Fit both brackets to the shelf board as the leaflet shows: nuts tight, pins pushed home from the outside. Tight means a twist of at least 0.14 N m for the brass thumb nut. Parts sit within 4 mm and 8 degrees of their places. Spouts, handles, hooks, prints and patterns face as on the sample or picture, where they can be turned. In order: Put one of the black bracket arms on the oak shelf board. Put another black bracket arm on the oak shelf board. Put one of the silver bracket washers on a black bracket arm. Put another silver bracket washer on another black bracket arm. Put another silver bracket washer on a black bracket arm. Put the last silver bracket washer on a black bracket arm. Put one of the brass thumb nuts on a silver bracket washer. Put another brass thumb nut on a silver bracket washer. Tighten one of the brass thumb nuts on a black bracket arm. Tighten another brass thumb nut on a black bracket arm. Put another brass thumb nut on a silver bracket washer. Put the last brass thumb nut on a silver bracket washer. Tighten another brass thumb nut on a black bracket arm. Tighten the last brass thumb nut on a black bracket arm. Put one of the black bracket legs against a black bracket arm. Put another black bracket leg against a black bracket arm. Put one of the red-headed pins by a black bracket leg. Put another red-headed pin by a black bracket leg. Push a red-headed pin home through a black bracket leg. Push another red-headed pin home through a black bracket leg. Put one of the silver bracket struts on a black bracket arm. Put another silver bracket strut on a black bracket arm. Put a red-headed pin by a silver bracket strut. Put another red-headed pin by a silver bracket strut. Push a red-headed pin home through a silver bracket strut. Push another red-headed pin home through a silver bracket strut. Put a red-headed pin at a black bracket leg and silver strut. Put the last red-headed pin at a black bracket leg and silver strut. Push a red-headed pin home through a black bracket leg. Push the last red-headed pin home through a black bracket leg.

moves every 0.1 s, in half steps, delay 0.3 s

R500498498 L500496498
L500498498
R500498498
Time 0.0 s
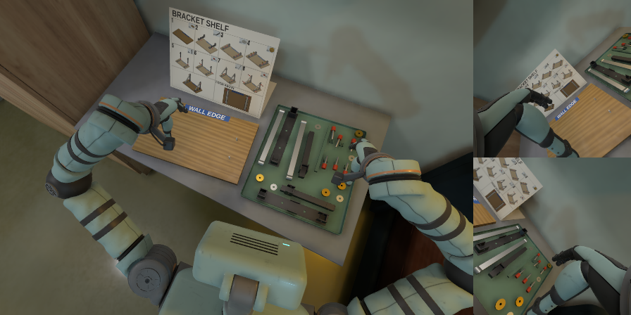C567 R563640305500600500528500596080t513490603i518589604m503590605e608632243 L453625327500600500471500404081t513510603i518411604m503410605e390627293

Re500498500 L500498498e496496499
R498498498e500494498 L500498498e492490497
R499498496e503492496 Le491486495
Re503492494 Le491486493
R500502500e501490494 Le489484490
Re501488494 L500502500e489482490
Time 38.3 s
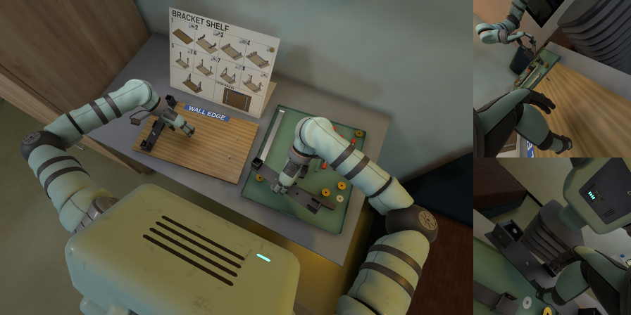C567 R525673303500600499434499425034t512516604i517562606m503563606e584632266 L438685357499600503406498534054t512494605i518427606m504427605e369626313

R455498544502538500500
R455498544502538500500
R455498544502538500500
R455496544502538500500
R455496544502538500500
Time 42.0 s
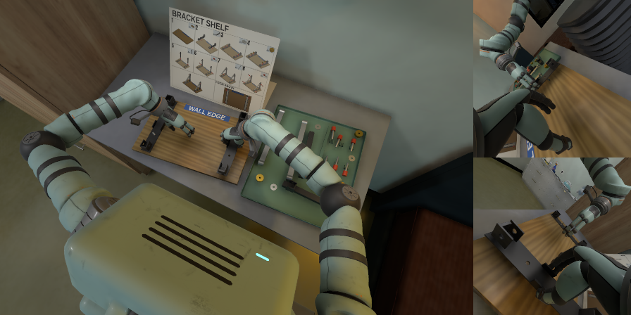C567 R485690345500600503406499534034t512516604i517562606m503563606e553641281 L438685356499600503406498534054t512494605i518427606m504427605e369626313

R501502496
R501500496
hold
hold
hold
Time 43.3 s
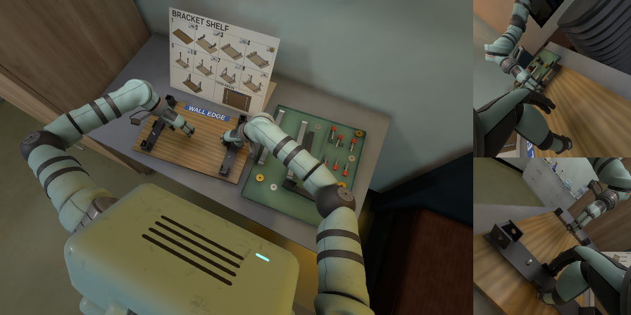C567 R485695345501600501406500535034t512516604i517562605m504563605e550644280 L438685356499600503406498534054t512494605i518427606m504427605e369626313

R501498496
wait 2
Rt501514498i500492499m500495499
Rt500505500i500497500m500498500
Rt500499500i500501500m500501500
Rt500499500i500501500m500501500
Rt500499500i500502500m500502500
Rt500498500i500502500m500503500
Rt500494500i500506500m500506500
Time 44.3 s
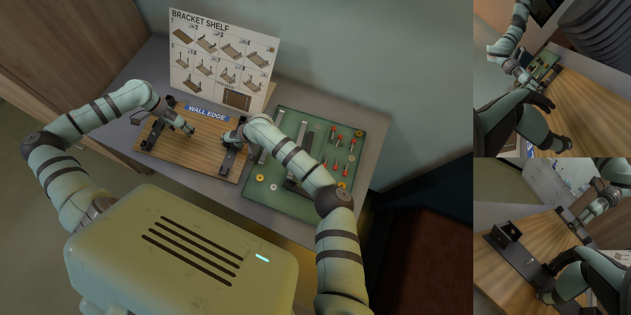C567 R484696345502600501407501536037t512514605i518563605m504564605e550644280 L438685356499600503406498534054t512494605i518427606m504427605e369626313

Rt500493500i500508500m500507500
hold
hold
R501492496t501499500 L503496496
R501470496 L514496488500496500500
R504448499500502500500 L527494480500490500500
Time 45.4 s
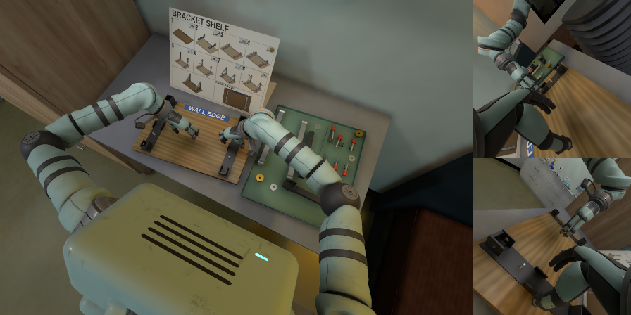C567 R486688345501600501408501539053t513506605i518572605m504572605e554640281 L443685353498600502404498528054t512494605i518427606m504427605e369626314

R555494500502536502500 L556494462500482498500
R555494500500536500500 L556494462500482498500
R552494502500536500500 L556494464500480498500
R552494502500536500500 L558494464500480498500
R555496500500538500500 L556492464498480498500
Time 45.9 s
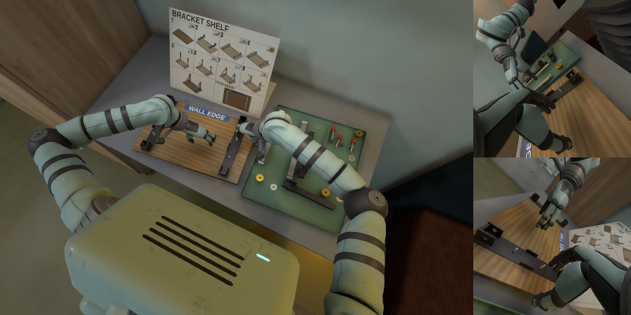C567 R499684346501600501425500566053t513506605i518572605m504572605e566637277 L459684344498600502400498509054t512494605i518427606m504427605e372627316

R555496500500538500500 L556492464498480498500
R555494500500536500500 L556494464500480500500
R554494502500536500500 L556494464500480500500
R554494502500536500500 L558494462500480498500
R552494502502536500500 L556494462500480498500
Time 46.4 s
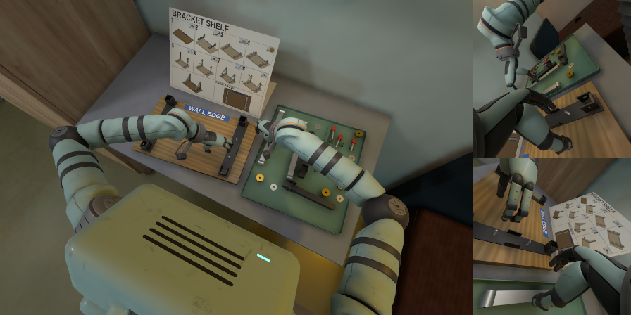C567 R514684347501600501452500588053t513506605i518572605m504572605e575636272 L474683335499600502400499490054t512494605i518427606m504427605e379634322

R555494500502538500500 L556494464500480500500
R555494500500538500500 L556494464500480500500
R554496502500536500500 L556494462500480498500
R552496502500536500500 L556494462500480498500
R553494500500536500500 L556494464500480500500
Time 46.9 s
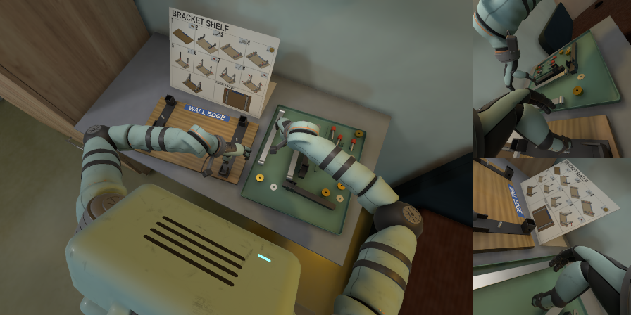C567 R529683348500600501486499599053t513506605i518572605m504572605e580635268 L490682326499600502404499472054t512494605i518427606m504427605e395645328

R553494500500536500500 L556494464498480500500
R552494502500536500500 L554494464500482498500
R554494502500538498500 L547494469500484498500
R554494502500538498500 L541494472500486500500
R552494502500536500500e502490502 L532496479500488500500
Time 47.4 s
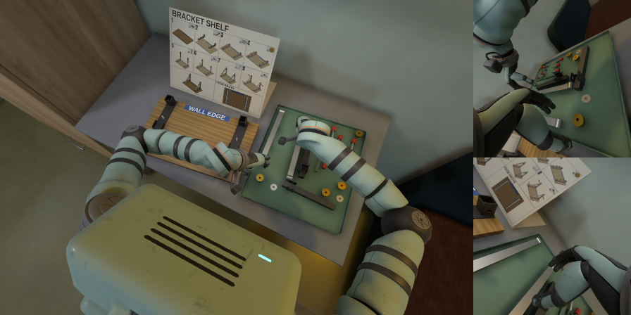C567 R544682349500600501520499598053t513506605i518572605m504572605e583635265 L505682317499600501411500454054t512494605i518427606m504427605e417653331

R550494502500536500500 L523496483500492498500
R544494501500532500500 L514496488500494498500
R536494502500526500500 L507496491
R522496499500516498500
R508496499500508498500 L500498498500500500500
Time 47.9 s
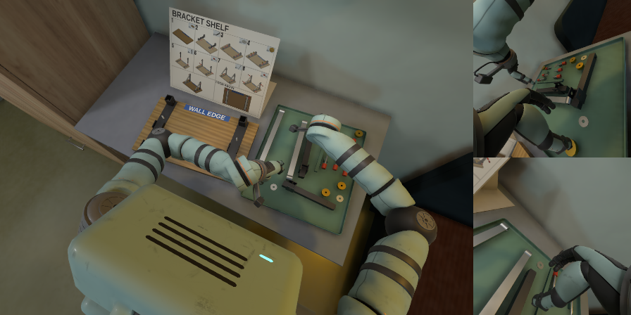C567 R559682351500600500553500585053t513506605i518572605m504572605e584633265 L516681310500600501418500443054t512494605i518427606m504427605e433656330

R502496498
L500496498
hold
hold
hold
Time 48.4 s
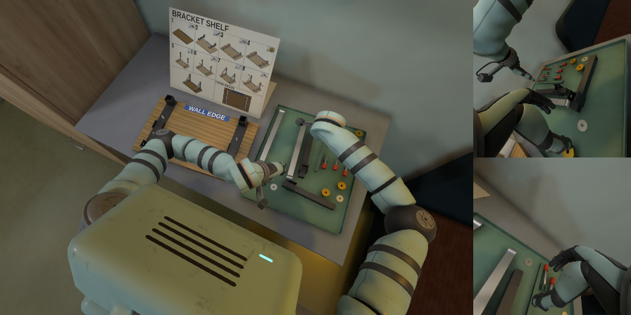C567 R565681351500600500564500577053t513506605i518572605m504572605e584633266 L517681310500600501418501442054t512494605i518427606m504427605e435657329

hold
R498496500 L496498497
R496496499
hold
R498496498
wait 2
Li499500500m500501500
Lt500504500i498495500m500509498
Lt501510500i497489500m500528483
Lt500514499i496486498m501533467
Lt500513499i496489498m501525465
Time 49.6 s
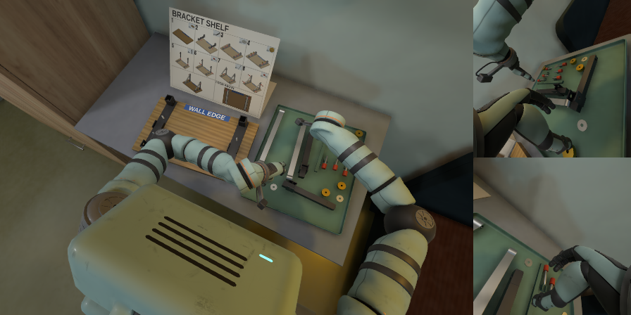C567 R564681351500600500564499577053t513506605i518572605m504572605e583632266 L517681309500600501418501442054t512494605i518427606m504428605e434657329

Li498494498
Lm501503490
Lm501501495
Lm500500496
hold
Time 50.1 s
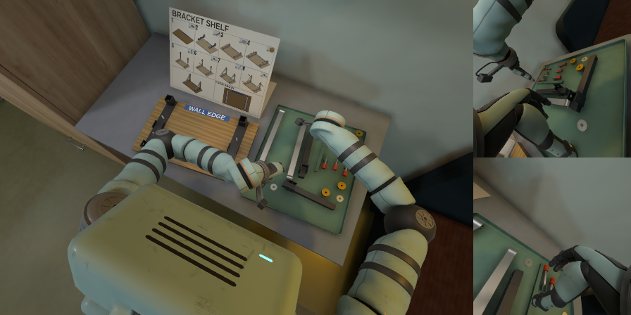C567 R564681351500600500564499577053t513506605i518572605m504572605e583632266 L517681309500600501418501442059t513509604i513412604m505463569e434657329

hold
Lm500500499
Ri500501500
Rt500496500i499505500m500491498
Rt500490500i497511500m500472483
Rt500486499i495514499m501467467
Rt500487498i496512498m502476465
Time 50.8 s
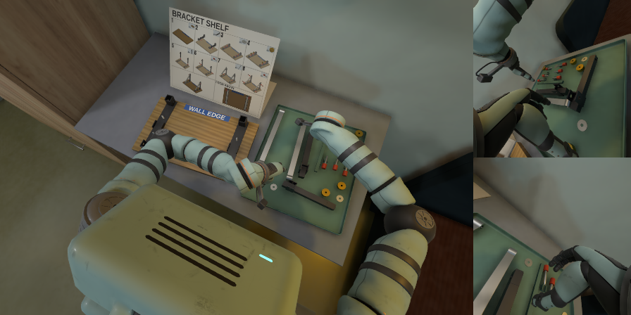C567 R564681351500600500564499577053t513506605i518573605m504572605e583632266 L517681309500600501418501442061t512510603i513411604m505464563e434657329

hold
Rt500496499
Rm500499494
hold
hold
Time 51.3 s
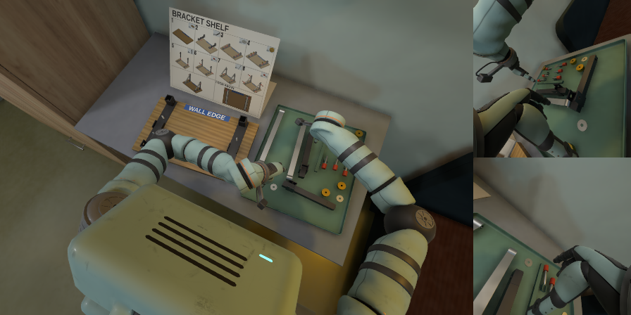C567 R564681351500600500564499577059t513491603i513588604m505537567e583632266 L517681309500600501418501442061t512510603i513411604m505464563e434657329

hold
hold
B500508500
B501523500
B503538499
L485498508 B503547499
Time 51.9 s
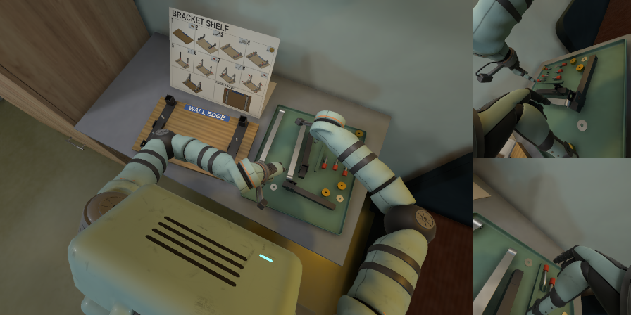C567 R564681351500600500564500577060t513489603i513588604m505536563e583632266 L517681309500600501418501442061t512510603i513411604m505464563e434657329

B503548499
B502542500
B502529500
B501513500
hold
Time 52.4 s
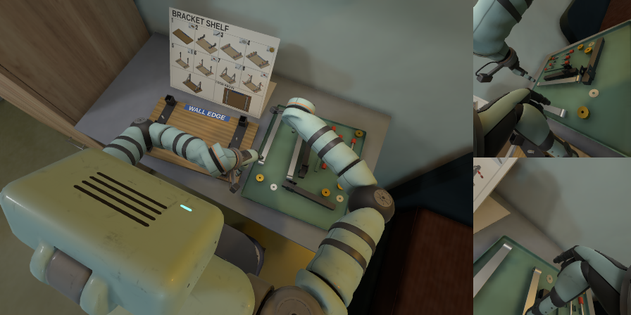C567 R544681363501600500564499577060t513489603i513588604m505536563e566632276 L497681322501600501418501442061t512510603i513411604m505464563e417657340

hold
hold
hold
hold
hold
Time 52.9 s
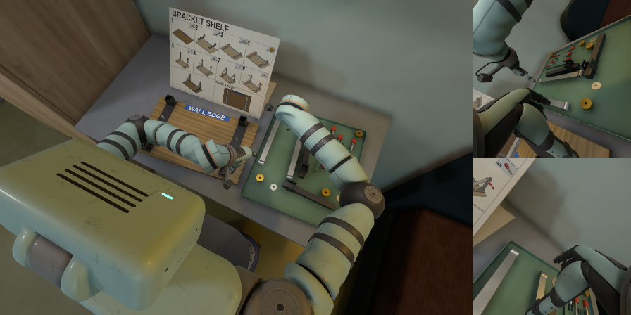C567 R542681364500600501564500576060t513489603i513588604m505536563e560633279 L495681323499600501418500443061t512510603i513411604m505464563e412657344

hold
hold
hold
hold
hold
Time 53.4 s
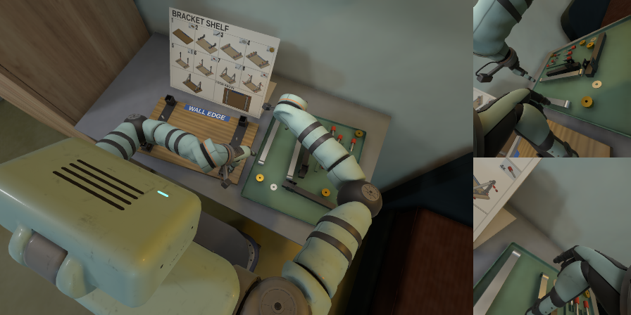C567 R541681365500600500564499577060t513489603i513588604m505536563e560632280 L494681324500600501418501442061t512510603i513411604m505464563e411657344

hold
hold
hold
hold
hold
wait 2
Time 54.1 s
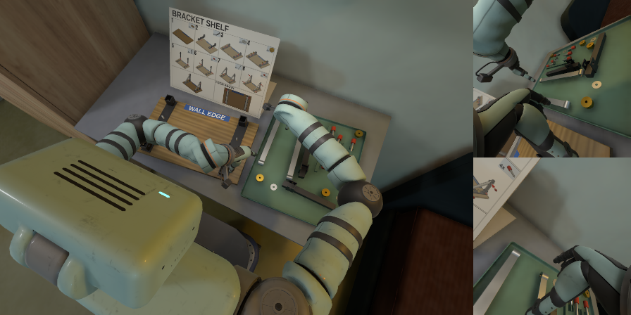C567 R541681365500600500564499576060t513489603i513588604m505536563e560632280 L494681323500600501418501442061t512510603i513411604m505464563e411657344

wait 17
R518506499500514500500t500507501i500497501 L516504486500494500500t500493501i499508501
R538514500500528500500t500511499i499492500 L536512475500486500500t501489498i500513495
R549518499500534500500t500514494i500488494 L554520466500480500500t500486493i500516490
R551518500500536500500t500513488i500488490 L565524459500478500500t500486487i500512487
R551518500500536500500t500510488i500490487 L566524455500476498500t500489489i500510491
R549518499500536500500t500510492i500491491 L561524457500478498500t500489493
R546518501500536500500t500508497i500493497 L552520464500480498500t500499500i500501500
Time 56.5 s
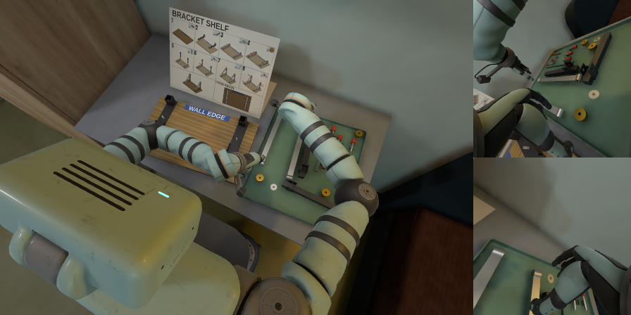C567 R549685366500600500579500562041t513503601i513576602m505536563e559634281 L503685318499600501425500434039t513497600i513427598m505464563e421660340

R546516501500534498500t500502499i500499500m500500499 L543514472500484498500t500501499i500502500
R538514500500528498500t500502499i500498499 L530510478498490498500t500497499i500503500
R529510498500524498500i500497498 L516506486500494498500t500495498i500504499m500500499
R518504499502516498500t500505499i501493498m500500498 L507502493500496498500t500501499i500502500m500499500
R506500499t500502500i500497500m500500501 L503498496t500498500
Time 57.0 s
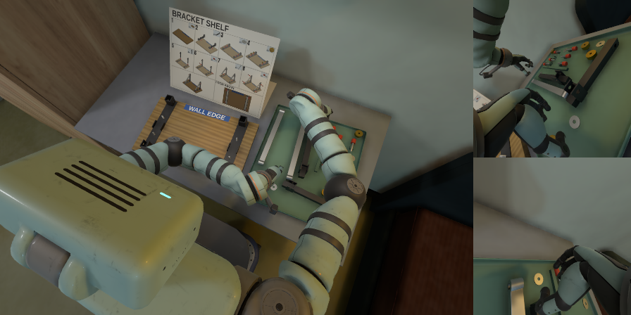C567 R563691366500600499595501533025t513514591i513566593m505536562e553636284 L518691309499600501438500421028t513489592i513434592m505464563e439664327

R500496498500502500500t500502500i500497500m500501500 Lt500498499i500504499m500500499
R498496498t501498500i500501501m500500501 L498496498500500500500t500499500i500500499m500501500
Rt500499500i500499500 Lt500500499i500502500
Rt501500500i500501500 Lt501500500i500498500m500500501
Rt500501500i500501500
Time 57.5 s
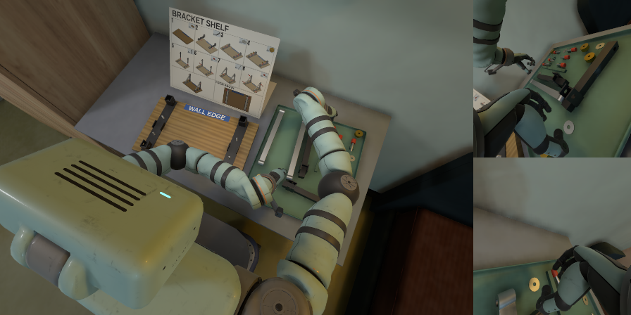C567 R567692367500600500597500523019t513517590i514561591m505537562e550636286 L520692308500600500440500420021t513484590i514439591m505463562e442664324

Li500498500
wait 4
R496496497 L496498501
hold
hold
L498496498
hold
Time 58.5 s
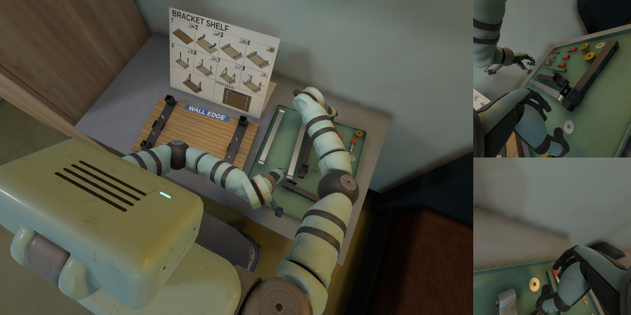C567 R567692367500600500597500523019t514517590i514562591m505536562e550636287 L520692308500600500440500420022t514484590i514437591m505463563e442665324

R496498497 L498500500
R496516497 L496516499e497496508
R496534497500498498500 L496534499e493498507
R496536497 L498538500e493502505
R498530498 L498532500e493504503
R498526498 L496526497e496502501
R498520498 L496520497
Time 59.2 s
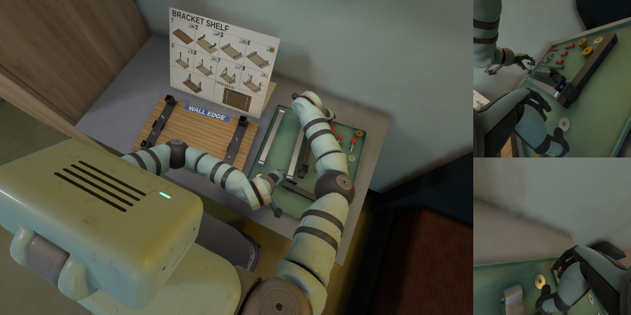C567 R567698367500600500597500524019t514517590i514562591m505536562e549638287 L520698308500600500441500420022t514484590i514437591m505463563e441664325

R498510498 L498512498
R496502497 L498504500
hold
Li500500501
Rt500502500i500498501 Lt500498501i500502501
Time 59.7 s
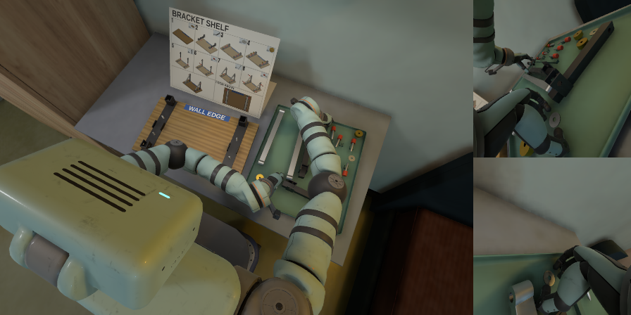C567 R567704367501600500597499524019t514517590i514562591m505536562e545640288 L520704308500600501440501420022t514484590i514437591m505463563e440665325

Rt500505500i500496501 Lt500495501i500504501
hold
Ri501496500 Lt500496500i500505501
Rt501502500i501496500 Li500505501
Ri501496501
Rt501502501i500496501 Lt500498500i500505500
Rt501502501i500496501 Li500505500
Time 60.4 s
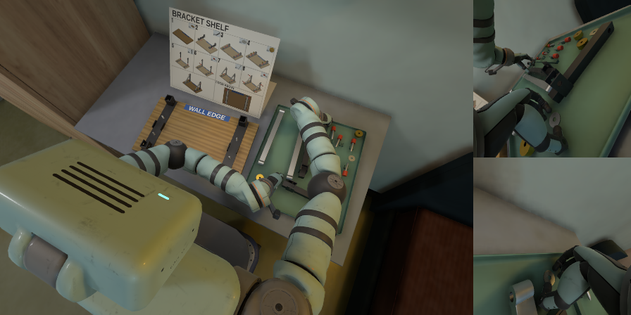C567 R567704367501600500597499524013t514521590i514559591m505536562e545641288 L520703308500600500440501420016t514480591i514441591m505463563e440665325

Rt500503501i500496501 Lt501497500
Rt500499500i500499500 Lt501497500i501504501
Rt500502498i500497498m500500498 Lt500501500i500501500
Rm500500497 Lt500498499i500503499m500500498
Rt501504499i501496499 Lt500497499m500500497
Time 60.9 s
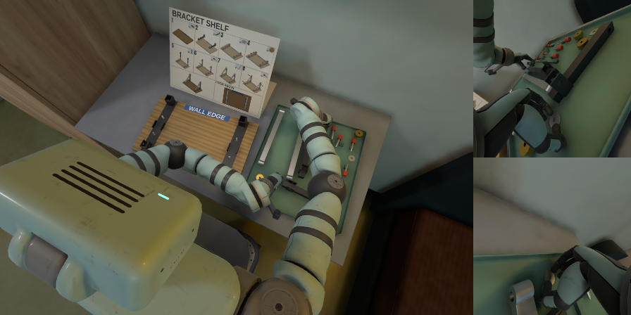C567 R567704367501600500597499524009t514523591i515554592m505536562e545640288 L520704308500600500440501420010t514478590i515447591m505464563e440665325

Rm500500497 Lt500496499i500503499
Rm500500497 Li501504499m500500497
Lm500500497
Rt500503499i500496499m500500497
Lm500500497
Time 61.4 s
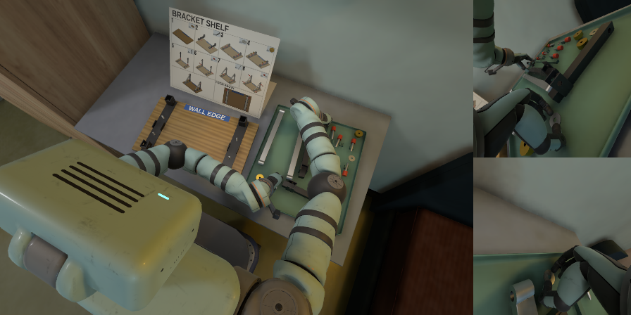C567 R567704367501600500597499524009t514523590i515554591m505536559e545641288 L520704308500600500440501420009t514477590i515447591m505463560e440665325

R498492498 L498494500
R498484498 L498488498
R498476498 L498482498m500499498
R495470495500498498500 L496478497
R489454494500492498500 L494466499
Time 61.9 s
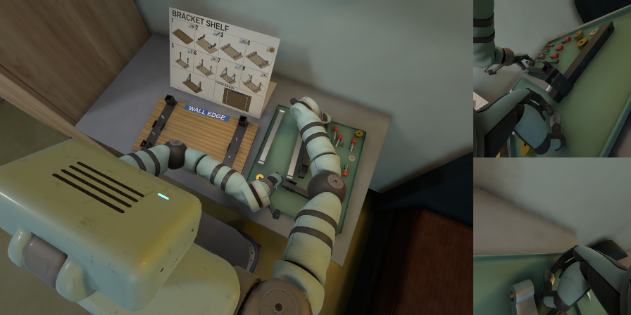C567 R567703367500600500597500524009t514523591i515554591m505537555e545640288 L520703308500600500440500420009t514477591i515447592m505463556e440665325

R483438495500484500500e534474487 L487456504500502500500
R477436494500474500500 L469454519500508500500
R470442495500466500500 L448458535500514500500e450484549
R464448496498464500500 L437464543500518500500
R460454496498464500500 L432472546500518500500
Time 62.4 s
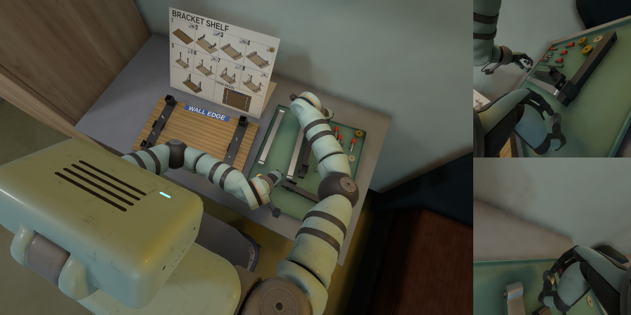C567 R565694366501600501595499530009t514523591i515553592m505536555e552637285 L519696308500600500440500420010t514477591i515447592m505462554e440665325

R458462496500464502500 L430482546500518500500
R456470495500462502500 L430488546502518502500
R455478493500462500500 L430492548502518502500
R451484492500464500500 L430494548500518500500
R448488494500464502500 L430496546500518500500
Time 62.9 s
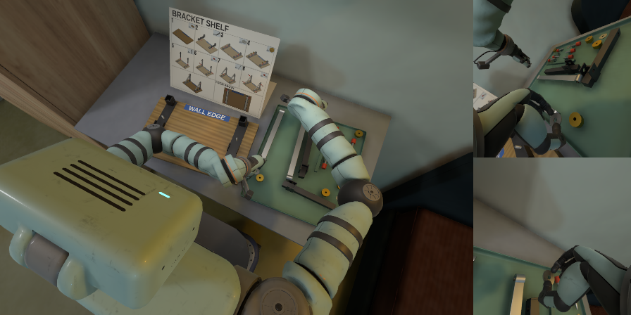C567 R556681365501600501580499560009t514523591i515553592m505536555e560632280 L502688320501600500428501430010t514477591i515447592m505462554e421661338

R448490494498462502500 L430498548500516502500
R448494494500464500500 L432498548500516502500
R446496494500464500500 L432498546500518500500
R446496494500464502500 L430498546500518500500
R446498494500464502500 L430498546500518500500
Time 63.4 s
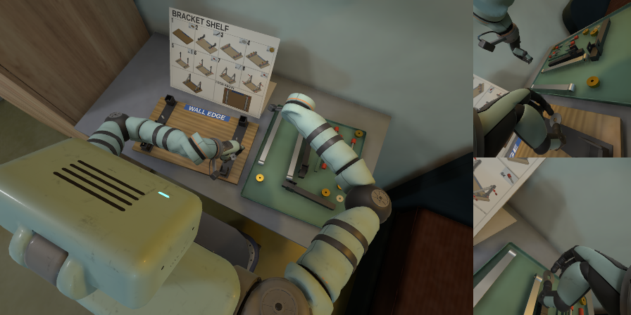C567 R542677364501600500554499584009t514523591i515553592m505536555e563631277 L483687333500600501417501444010t514477591i515447592m505462554e394654345

R447498492500464500500 L432498546500518500500
R449498492500464500500 L432498546500518502500
R446496494500462502500 L432498546500518502500
R446496494500462502500 L432498546500518500500
R446496494500464500500e492498511 L432498546500518500500
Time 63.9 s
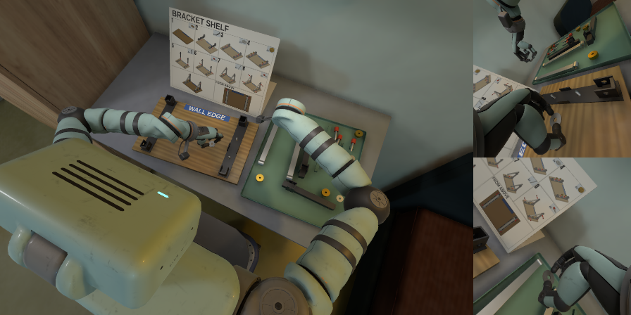C567 R528677363501600501523499597009t514523591i515553592m505536555e563632277 L464687346501600500409501459010t514477591i515447592m505462554e369641342

R447498492500464500500e490498513 L432496546500518500500
R449498492500464500500 L432496546500518502500
R449498492500464502500 L432498546500518502500
R449500492500462502500 L432498544500518500500
R450500494500462500500 L432498544502518500500
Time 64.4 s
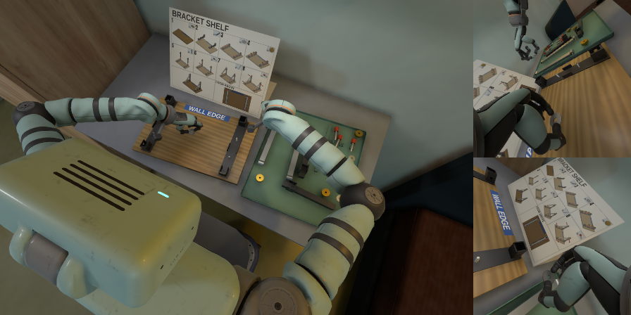C567 R513677361501600501487500599009t514523591i515553592m505536555e561633279 L445687359501600500403501475010t514477591i515447592m505462554e353625336

R450504494500464500500 L432496546502518500500
R451508492500464500500 L434496545500518500500
R451510492500464502500 L435496543500518500500
R455514493500464502500 L437498541500518502500
R455518493500464500500 L446498536500516502500
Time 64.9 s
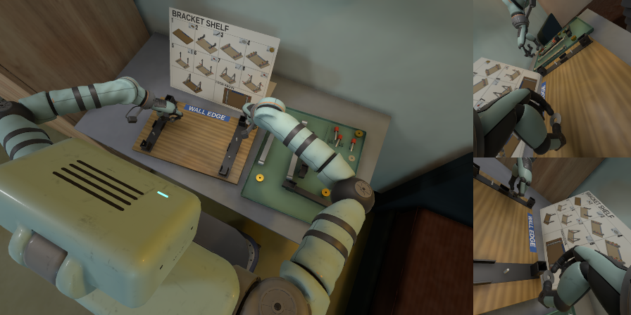C567 R499678360501600501454500589009t514523591i515553592m505536555e556634282 L426687372501600500400501491010t514477591i515447592m505462554e348619331

R457522493500464500500 L457496528502512500500
R462524494500468500500 L471496518502508500500
R471522493502474500500 L480496511
R483512493502484500500 L489496504500502502500
R493504495500492500500 L496496499
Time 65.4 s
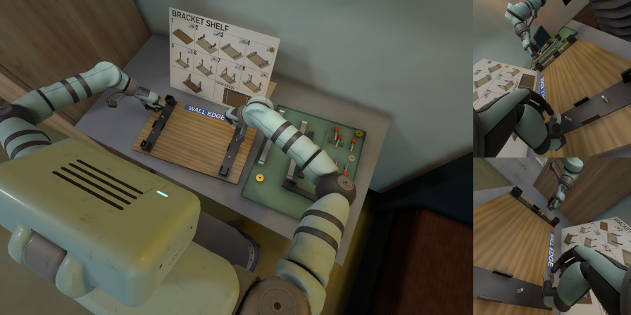C567 R486683359500600500426500568009t514523591i515553592m505536555e549638287 L410687383501600500400501506010t514477591i515447592m505462554e347621330

hold
R500498498
hold
hold
hold
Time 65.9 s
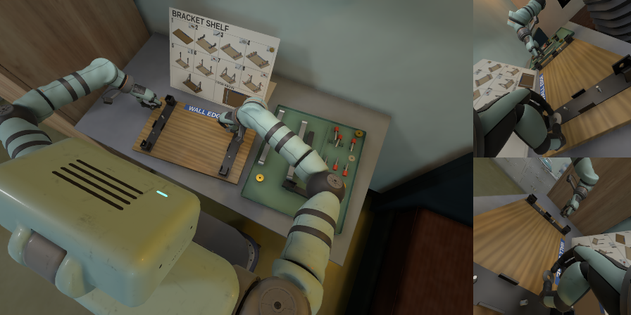C567 R481687358500600500418500557009t514523591i515553592m505536555e545641288 L407687385500600500400500508010t514477591i515447592m505462554e348621331

hold
R503496496 L503496496
R505496497 L505496497
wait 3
B499496500
B498487500
B496479500
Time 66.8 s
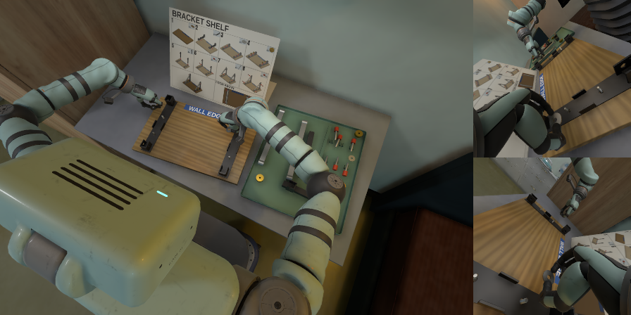C567 R481687358500600500418500557009t514523591i515553592m505536555e545641288 L407687385500600500400500508010t514477591i515447592m505462554e348622331

B496480500
R505496493 B498489499
hold
hold
hold
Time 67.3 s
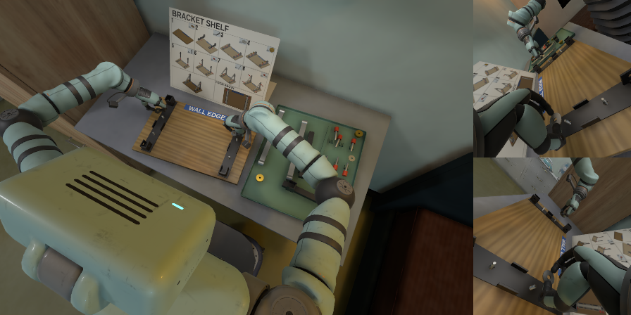C567 R488687354500600501418500557009t514523591i515553592m505536555e551641283 L414687380500600500400500508010t514477591i515447592m505462554e353621326

hold
hold
hold
hold
hold
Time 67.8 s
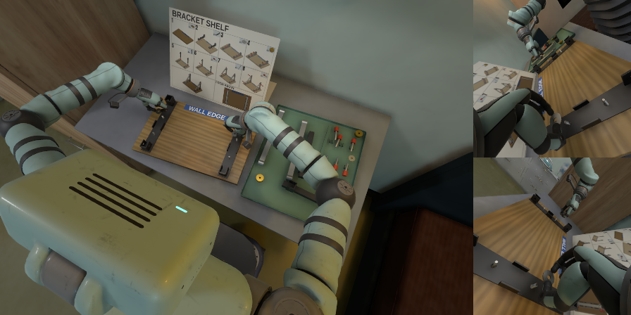C567 R487688354501600500418500557009t514523591i515553592m505536555e551641283 L413688381501600499400501508010t514477591i515447592m505462554e354622326

hold
R500510498497500506500 L500506500488500500500
R503522496494500511500 L502516498480502499500
R505524497497500510500 L502522498486502500500
R503520496 L500522498
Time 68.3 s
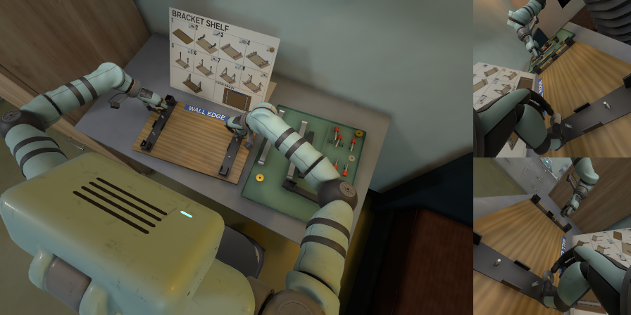C567 R488687354500600500418500557009t514523591i515553592m505536555e551641283 L414687381500600499400500508010t514477591i515447592m505462554e354622326

R499510496 L500512498
R499502496 L501504496
hold
R500498498
L500496498
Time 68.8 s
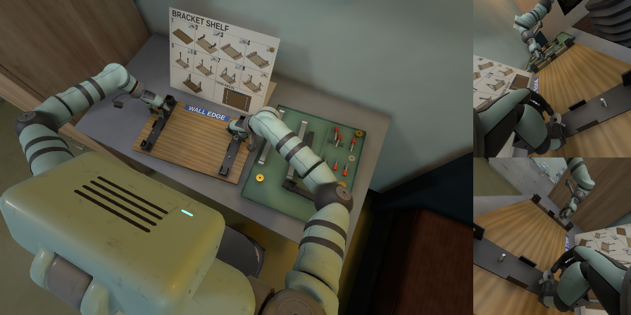C567 R488693353494600498418497557009t514523591i515553592m505536555e550645282 L414693381501599489400502509010t514477591i515447592m505462554e358628329

hold
hold
R503502496498502500500 L500502498496498499500
R505506497496502499500 L500508498494498497500
R502508498 L500508498
R500506498 L500506498
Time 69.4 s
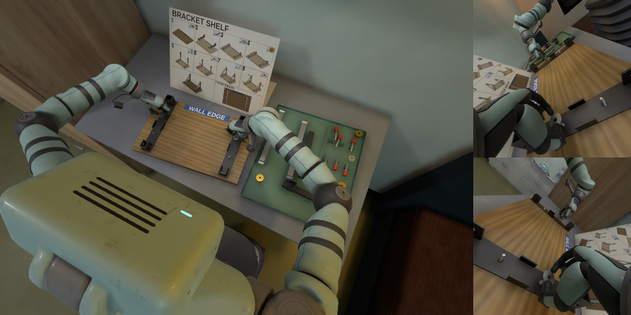C567 R488694354495600497418497557009t514523591i515553592m505536555e550645282 L414694381501599489400502509010t514477591i515447592m505462554e358628329

R501504496 L501502496
L503500496
Lt501498499i500505497
hold
hold
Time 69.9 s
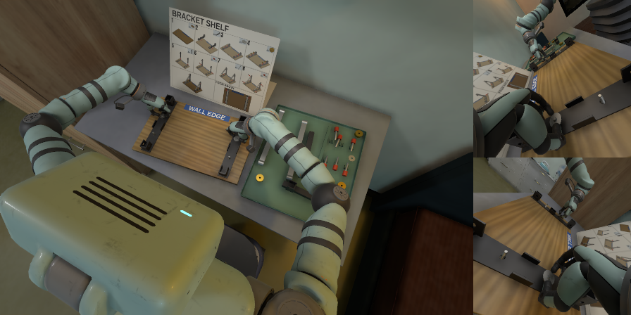C567 R488696353495600496418498558009t514523591i515553592m505536555e549646282 L414696381502599487400503508010t514477591i515447592m505462554e359630330

hold
hold
R500508498 L501506496
R500518498 L499514496
R500514498 L498512498
